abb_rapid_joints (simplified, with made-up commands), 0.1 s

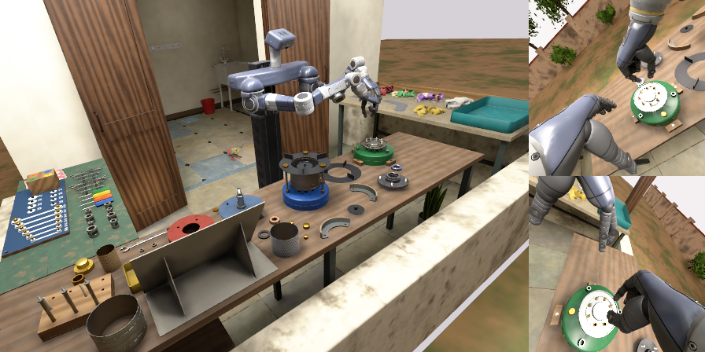R joints -25 92 -74 49 74 -68 14, 468 292 256, -3 0 -100, 50 87 -1, 10, tips 15 29 124, 15 64 125, 7 44 74, -10 40 66, -22 39 59. L joints 90 72 -45 110 82 -101 4, 372 411 292, 0 0 -100, -100 9 0, 96, tips 15 12 123, 21 -106 124, 4 -106 125, -13 -107 122, -28 -104 102. Torso joints 566. Base. Camera 1438 -1113 782, -73 50 -47, 60 79 -9
T_ROB_R: MoveAbsJ [-24.9,92.1,-73.8,48.8,73.7,-67.6,13.9], v10, fine, tool0;
T_ROB_R: g_MoveTo 10.3;
T_ROB_R: Set_thumb [15.1,29.0,123.9];
T_ROB_R: Set_index [15.0,64.5,125.1];
T_ROB_R: Set_middle [6.7,44.1,73.7];
T_ROB_R: Set_ring [-9.8,39.8,65.8];
T_ROB_R: Set_little [-21.6,39.3,59.2];
T_ROB_L: MoveAbsJ [90.3,71.6,-45.0,110.5,81.9,-100.8,3.5], v10, fine, tool0;
T_ROB_L: g_MoveTo 96.0;
T_ROB_L: Set_thumb [15.1,12.0,123.1];
T_ROB_L: Set_index [21.1,-105.7,124.2];
T_ROB_L: Set_middle [4.0,-106.2,125.3];
T_ROB_L: Set_ring [-12.5,-106.9,121.5];
T_ROB_L: Set_little [-28.1,-104.4,102.2];
Set_torso [565.7];
Set_base [0.0,0.0,0.0];

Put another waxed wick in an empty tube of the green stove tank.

T_ROB_R: MoveAbsJ [-24.6,92.1,-73.8,49.1,73.7,-67.6,14.0], v20, fine, tool0;
T_ROB_R: g_MoveTo 10.5;
T_ROB_R: Set_thumb [14.9,28.9,123.9];
T_ROB_R: Set_index [14.6,64.6,125.1];
T_ROB_R: Set_middle [6.6,44.1,73.0];
T_ROB_R: Set_ring [-9.9,40.0,65.3];
T_ROB_R: Set_little [-21.2,39.4,58.4];
T_ROB_L: MoveAbsJ [90.2,71.7,-45.0,110.6,81.9,-100.9,3.8], v10, fine, tool0;
Set_base [0.1,-2.4,0.0];
